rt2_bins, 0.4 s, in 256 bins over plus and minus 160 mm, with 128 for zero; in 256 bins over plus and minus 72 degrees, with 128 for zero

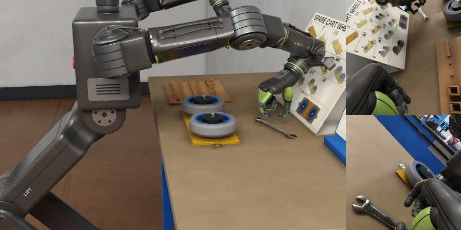R 459 -131 24, -15 -9 -98, -90 -39 17, 16, tips 17 25 107, 17 69 108, 6 44 74, -10 40 66, -22 40 59. L 422 373 133, 0 0 -100, -50 87 0, 0, tips 21 -44 80, 17 -48 124, 6 -44 75, -10 -41 66, -22 -39 60. Base. Camera 68 -1554 508, 8 95 -31, 100 -9 -2

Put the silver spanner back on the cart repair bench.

0 104 129 172 128 128 128 211 128 128 128 128 128 128 128 128 128 128 128 128 129 127 128 128 128 128 128 128 128 255 128 128 128 128 128 128 128 128 128 128 128 128 128 128 128 128 128 128
